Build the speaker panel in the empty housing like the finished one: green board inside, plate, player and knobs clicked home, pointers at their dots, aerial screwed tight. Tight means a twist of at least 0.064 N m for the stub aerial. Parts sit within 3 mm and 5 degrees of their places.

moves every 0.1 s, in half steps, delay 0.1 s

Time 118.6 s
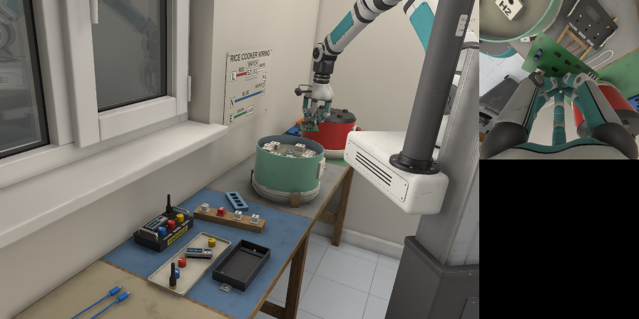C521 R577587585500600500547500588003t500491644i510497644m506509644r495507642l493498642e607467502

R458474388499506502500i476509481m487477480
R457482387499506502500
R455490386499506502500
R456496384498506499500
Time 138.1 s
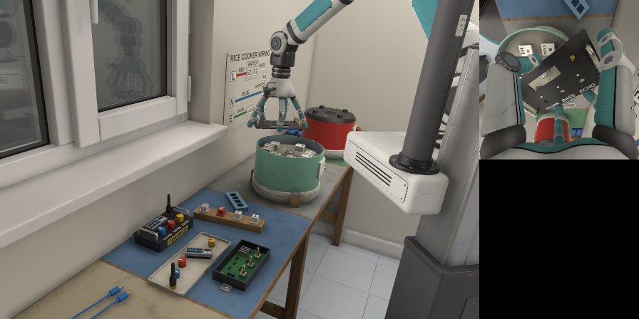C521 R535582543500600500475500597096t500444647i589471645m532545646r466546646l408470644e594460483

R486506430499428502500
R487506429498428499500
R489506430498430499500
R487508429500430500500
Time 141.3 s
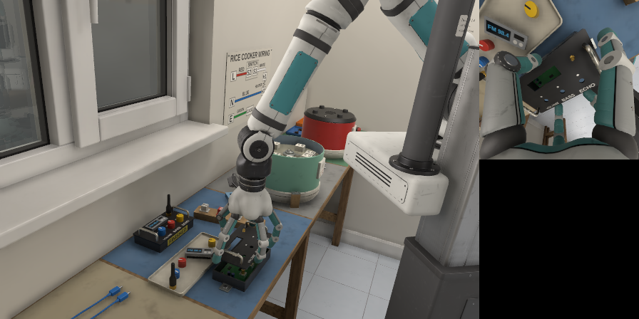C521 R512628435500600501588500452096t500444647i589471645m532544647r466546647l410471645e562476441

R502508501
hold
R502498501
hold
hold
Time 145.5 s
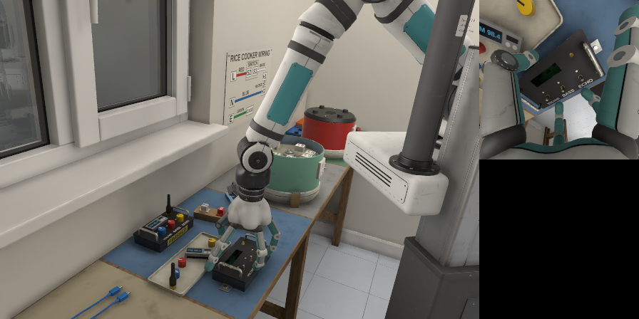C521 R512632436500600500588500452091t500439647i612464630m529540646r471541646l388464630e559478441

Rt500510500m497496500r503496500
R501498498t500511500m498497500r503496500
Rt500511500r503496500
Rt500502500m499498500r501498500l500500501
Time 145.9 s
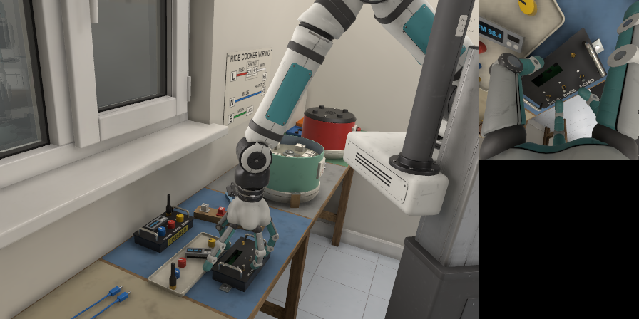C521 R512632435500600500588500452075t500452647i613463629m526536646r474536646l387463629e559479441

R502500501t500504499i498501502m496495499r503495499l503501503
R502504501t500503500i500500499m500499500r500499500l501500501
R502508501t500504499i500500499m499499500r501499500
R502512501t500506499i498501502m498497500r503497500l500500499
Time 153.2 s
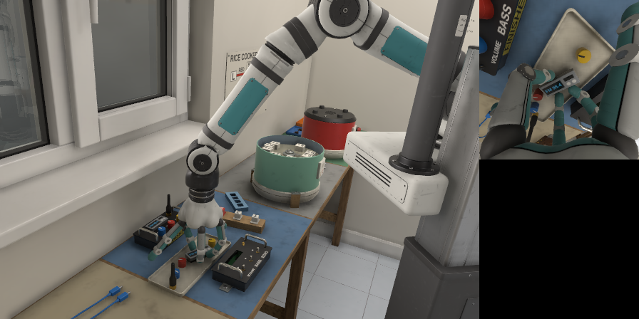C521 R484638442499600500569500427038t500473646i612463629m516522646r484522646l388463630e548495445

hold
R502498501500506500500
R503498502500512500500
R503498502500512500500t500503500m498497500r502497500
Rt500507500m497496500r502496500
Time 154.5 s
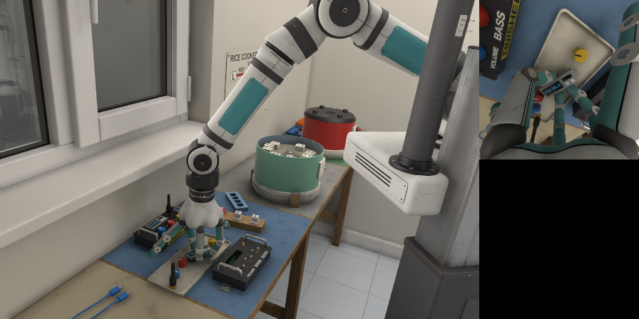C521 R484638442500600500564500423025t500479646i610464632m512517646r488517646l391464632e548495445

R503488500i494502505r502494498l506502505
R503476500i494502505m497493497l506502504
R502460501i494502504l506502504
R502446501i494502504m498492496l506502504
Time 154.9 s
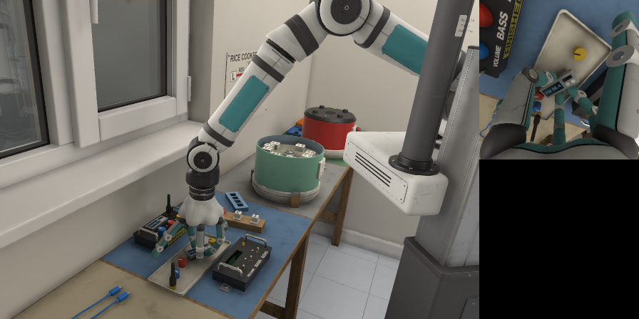C521 R484633442500600500564500423025t500480646i602467638m511517646r488517646l399467638e550491445

R502456501i494502504r502493497l507502504
R503480500i493502504l506502504
R500496500i493502504m498493497l506502503
Ri495502503l505502503
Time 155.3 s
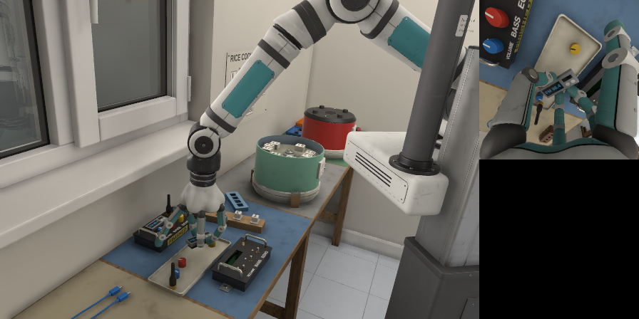C521 R484628442500600500564500423025t500479646i595469642m511517646r488517646l405469642e552488445

Ri496502502l505502503
R512490497500496500500
R526482493500488500500
R551484484500472500500
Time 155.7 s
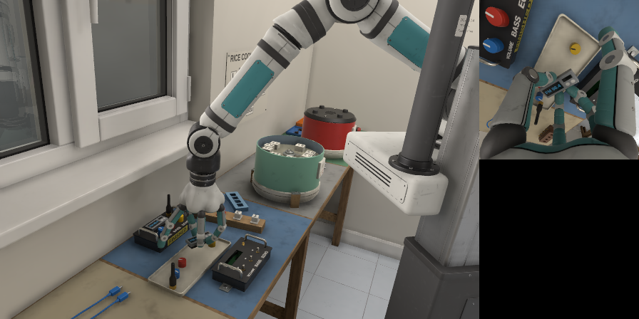C521 R486626442500600500565500424025t500479646i590471645m512517646r488517646l410471645e554485445

R580494476500458500500
R585506476500454500500
R573514479500460500500
R547518486498474499500i499500500m499492497r501493497
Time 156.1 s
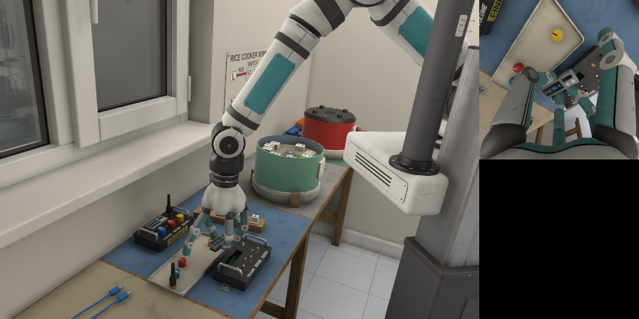C521 R501626437499600500585501447025t500479646i590471645m512517646r488517646l411471645e559479442

R523518493498486499500
R511512499
hold
hold
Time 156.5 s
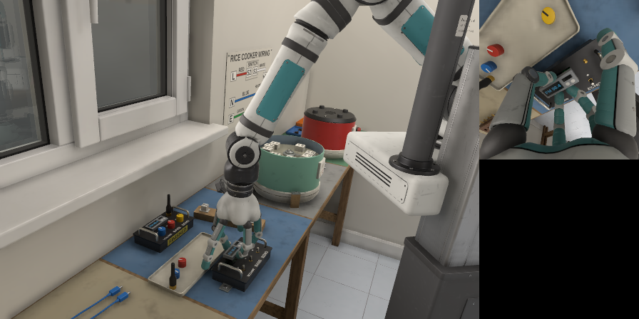C521 R506630436500600500589500455025t500479646i588471645m512516646r488517646l411471645e558479442

R503500500508502503500
R503504500512504507500
R504504498514504508500
R503504500511502506500
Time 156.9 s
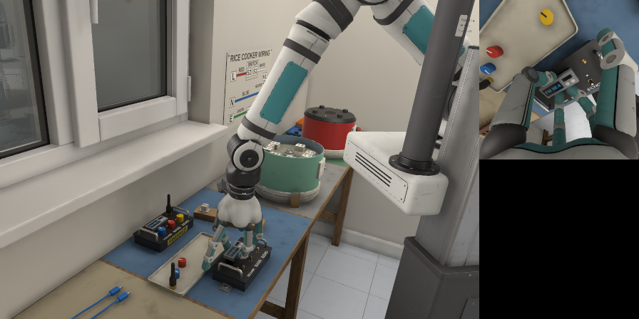C521 R506631436497600505589505454025t500479646i589471645m512516646r488517646l411471645e559479439

R501504498505500504500
R502504501m499492497r500493497
R503502500
R504500498
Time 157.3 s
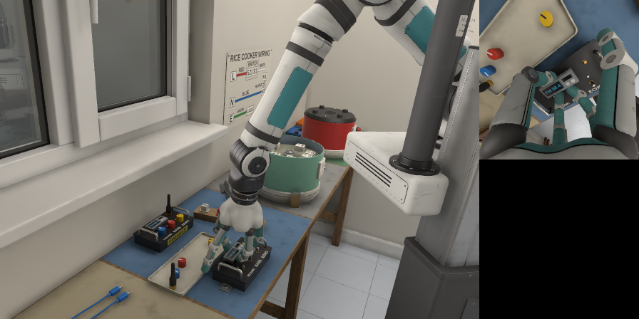C521 R506632436495599509588509454025t500479646i589471645m512516646r488516646l411471645e558480438

R504498495
R502498497
R501500498497500498500
R502502501491500495500
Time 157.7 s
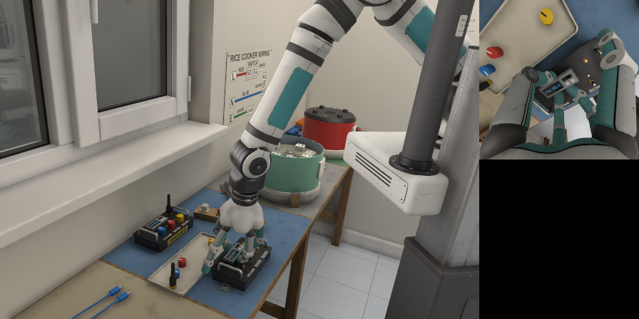C521 R506632435495599509588509454025t500479646i589471645m512516646r488516645l411471645e558480438

R500504503488500493500
R499506504488500493500t500510495r499494498
hold
R500500503
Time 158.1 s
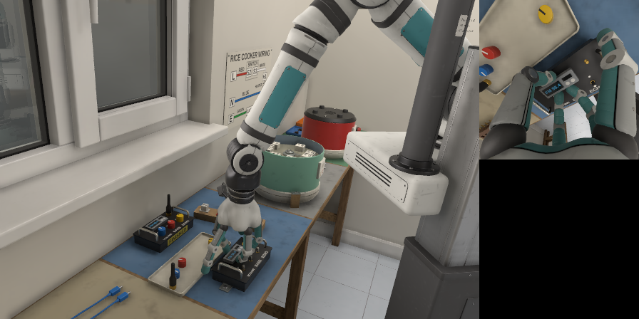C521 R506633435499600501588501453025t500478646i589471645m512516646r488516645l411471645e557481441

hold
R502498501
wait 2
Rt500505497m500496498r499497499
Rt500499500m500499500r500499500
Rm500501500r500501500
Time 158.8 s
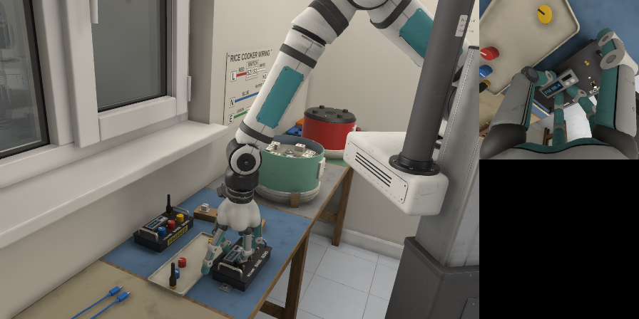C521 R506633435499600501588501453026t500477646i589471645m512516646r488516646l411471645e557481441

Rm501501500r499501500
Rt500499500m501501500r499501500
Ri502499499m502501500r498501500l498499499
R502492501t500497500m502502500r498502500
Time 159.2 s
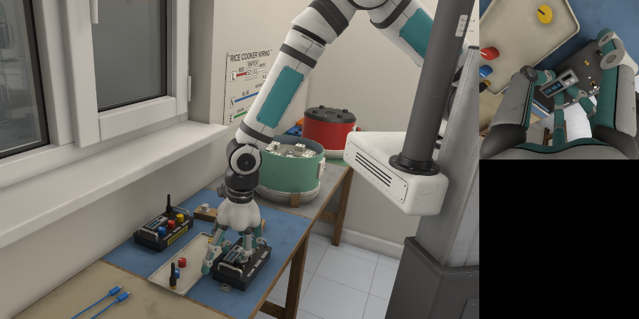C521 R506633435499600501588501453029t500476647i589471645m513518646r487518646l411471645e557481441

R502484501
R502482501t500499500i509497495m501502500l491497495
R503484500498500499500t500502500i523493485m499499500r500500501l478493484
Rt500506500m496496500r503497501
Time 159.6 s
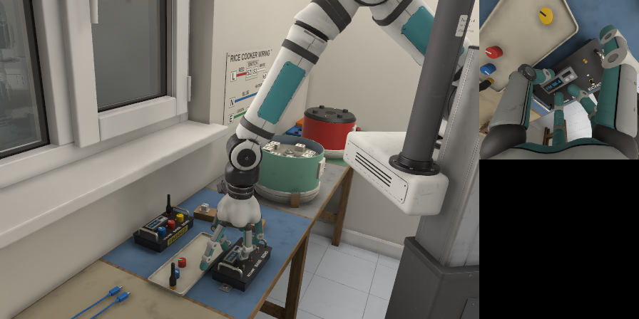C521 R506630435500600500588500453033t500475647i600467639m514519646r485519646l401468640e558479441

R500496500498498499500t500509500m494493500r505494501
R497498500t500510500m494492500r506492500
Rt500505500m497496500r504495500
Rt500505500m497496500r504495500
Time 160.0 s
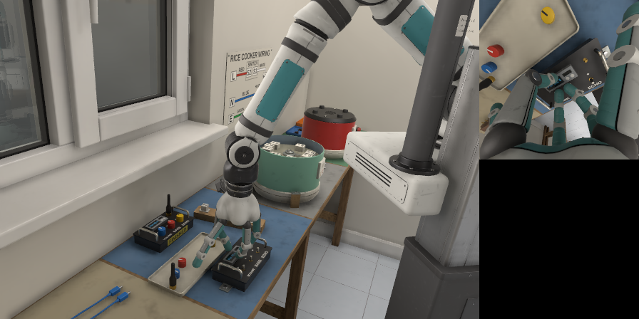C521 R506629435500600500589500454014t500485647i613464630m509512647r491513647l388464629e558479441

Rt500504498m498497498r502497498
Rt500501500m499499500r501498499
Rt500501500m500499500l500500501
R502504501
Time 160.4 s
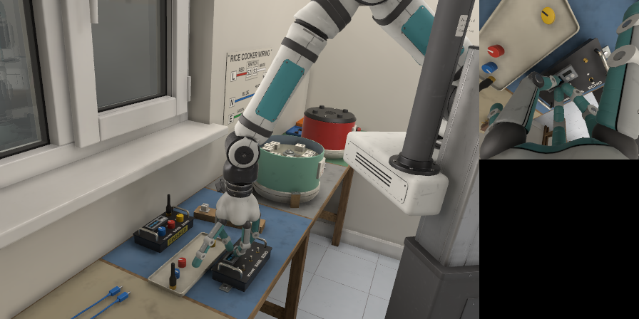C521 R506629435500600500589500454009t500487646i613464629m508510647r492510646l387463629e558479441

R502510501r501500500l500500501
R502514501
R503516500
R503520500m499500500l499500499
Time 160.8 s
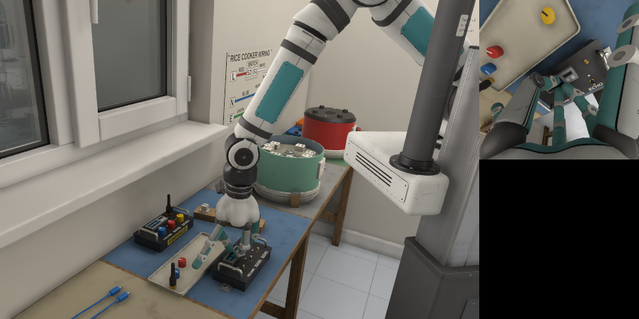C521 R505631435500600500589500454008t500488646i613464629m508510646r492510646l389464631e557480441

R503524500
Rt500499501l498499498
hold
Rt500503498i499500501m497497498r502497498l500500499
Rt500507496i496501504m496494496r504494496l504501503
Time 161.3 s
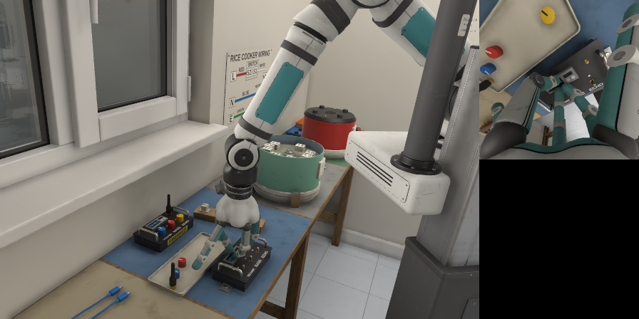C521 R505631435500600500589500454008t500489646i613464629m508510646r493510646l388463630e557481441

R504520501t500508495i494502505m495494496r504494496l505502504
R504512501t500502499i497501503m498498499r502498499l501500500
R503506502t500493502i502499498m501505502r498504502l495498495
R503496502t500489504i505498496m504508504r496508504l493498494
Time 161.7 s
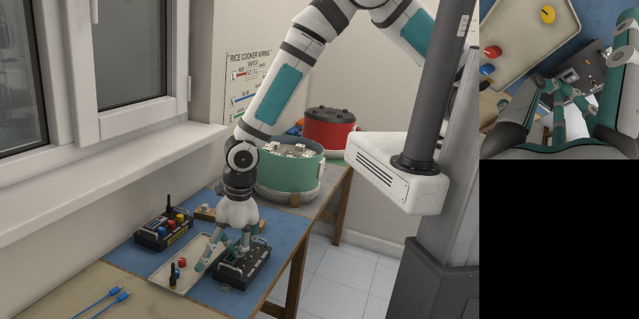C521 R505632435500600500589499454001t500493643i609465633m506506643r494507643l396466637e557481441

R503486502m503507503r497506503l493498494
R502474504t500489503m504508502r496507502l494498495
R499464507501500506500t500491501i502500498m504507501r495507501l493498494
R497466510498502522500t500495500l496499496
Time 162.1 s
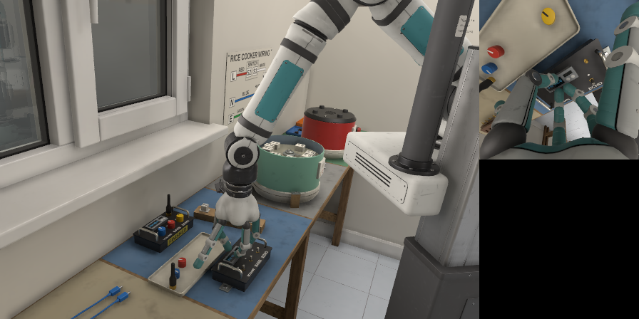C521 R505628436500600500589500454020t500481647i611464631m510514646r490514646l391464633e560477442

R499474512497504536500
R500482513497504546500i503499497m501501500r499501500l498499498
R499488512496502550500l498499498
R499492512496502550500l496499496
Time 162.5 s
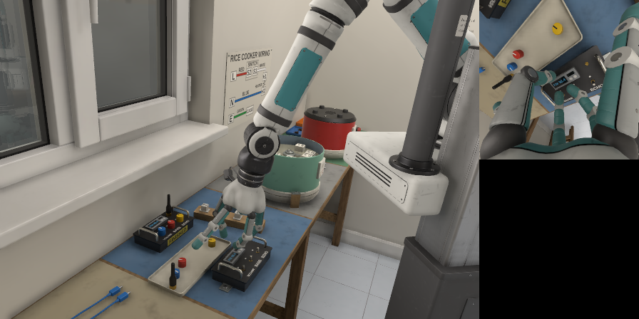C521 R504623438472596498585523452029t500477647i611464631m513518647r487518647l390464632e566471444

R497494513497504549500i502499498l498499498
R496496515497504549500l497499497
R493496515497504549500
R485494529497506546500i500500499l499500498
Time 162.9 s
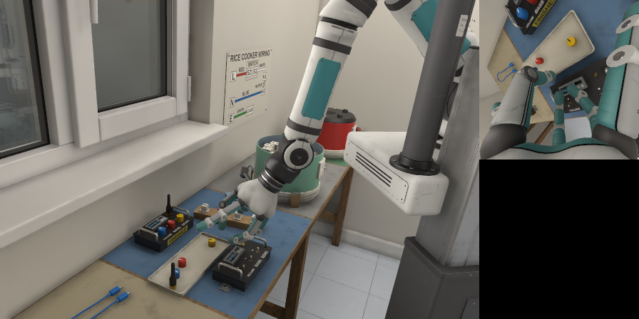C521 R502621441440580496570550449029t500477647i613463629m513518647r487518647l388464630e563473445

R474496543500510536500
R470500545499510504500l498499498
R472502536498508473500i502499498
R480500525499506456500i502499498
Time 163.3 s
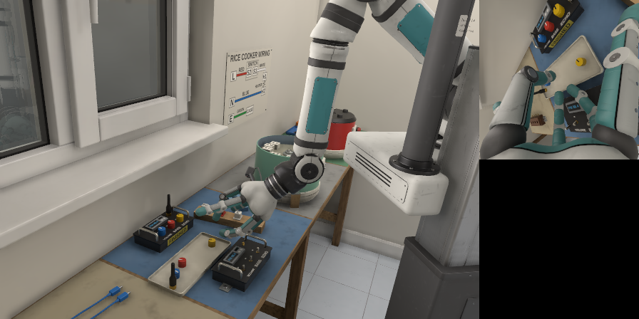C521 R496621449430571500559558444029t500477647i609464632m513518647r487518647l389464631e561476450

R488500516500504452500l499500499
R489498511498504450500i504499496
R489500511498504450500
R491502511498502450500l498499498
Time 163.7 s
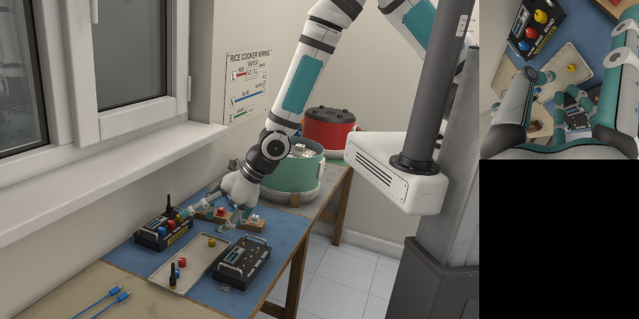C521 R493622453459591501574534442029t500477647i610464632m513518647r487518647l389464631e563473451

R493504512498502450500
R494504511498502458500l498499498
R495506509497502465500
R498508506497502478500
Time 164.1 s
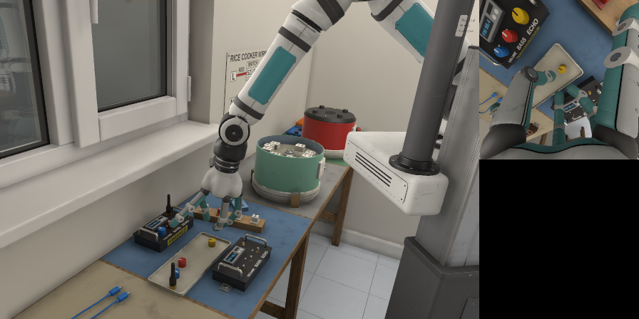C521 R492624455492600500580507440029t500477647i611464631m513518647r487518647l387463629e557480452

R498510506499502489500
R499508504
R502502501
hold
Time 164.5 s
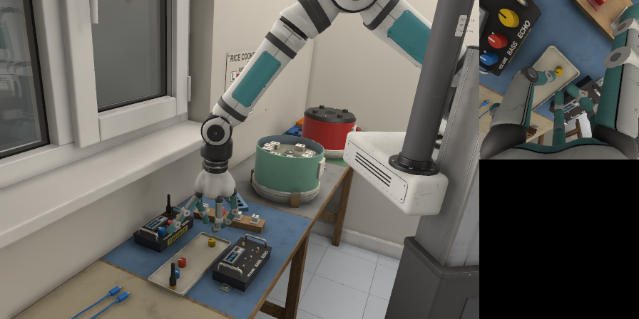C521 R491626456500600499580500439029t500477647i611464631m513518647r487518647l387463629e555483453

hold
R503506500500498500500
R501516498502496501500
R500528500503494500500
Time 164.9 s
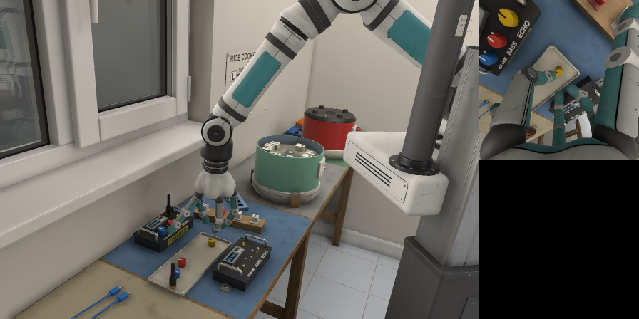C521 R491627456500600500580500440029t500477647i611464631m513518647r487518647l387463629e555484453

R500536500501492498500
R501540498500494500500
R503538500
R503526500
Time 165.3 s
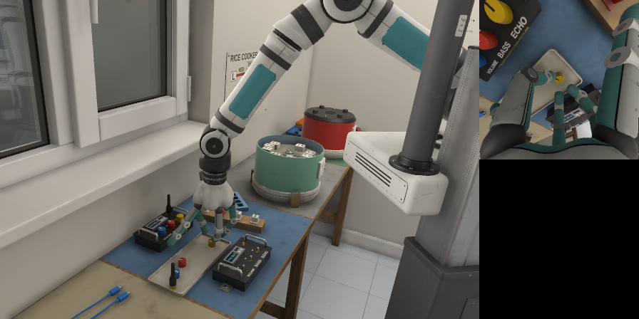C521 R491635456500600501583500444029t500477647i611464631m513518647r487518647l387463629e551490453

R503516500
hold
hold
Rt500502500i502499498m499498500r501499500
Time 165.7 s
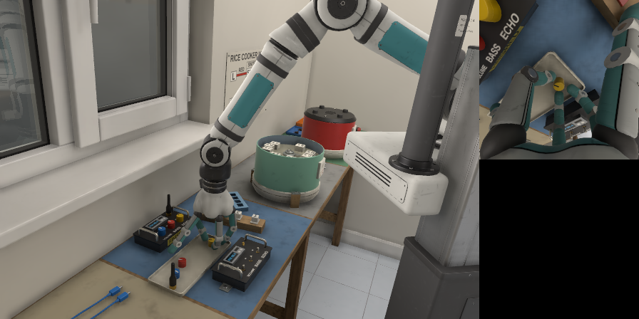C521 R491638456500600501583500444029t500477647i611464631m513518647r487518647l387463629e550492453

Rt500505500m497496500r503496500
Rm497496500
Rt500505500m497496500r503496500
Rt500502499m499498499r502498499
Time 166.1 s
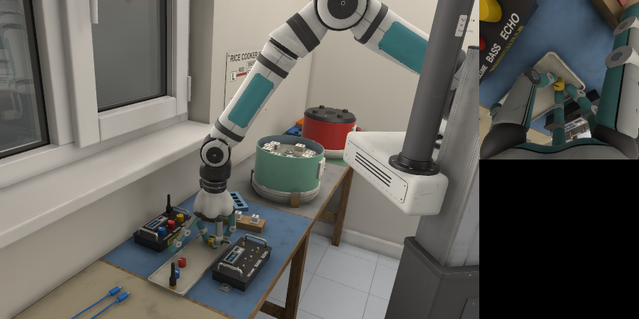C521 R491638456500600501583500444019t500483647i611464631m510514647r489514647l387463629e550492453

Rt500506497i499500500m497495497r503495497l502501502
Rt500509495i496501503m495493495r505493495l505502505
Rt500510495i494502505m494493496r505493496l507503506
Ri495502504l507502506
